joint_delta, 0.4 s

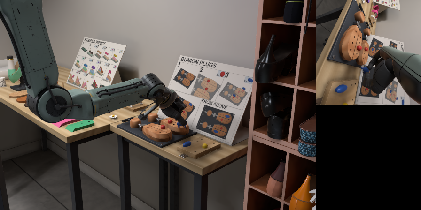R joints 14 3 90 25 -44 -89, 657 -97 82, 52 -44 -73, 65 76 0, 4, tips 22 38 129, 24 69 131, 8 54 77, -13 51 69. Torso joints 773. Camera -414 -841 597, 73 60 -32, 63 -78 -1

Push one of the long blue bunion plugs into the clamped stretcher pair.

R397478532202536868496t501507497i501495497m500500500r500501499
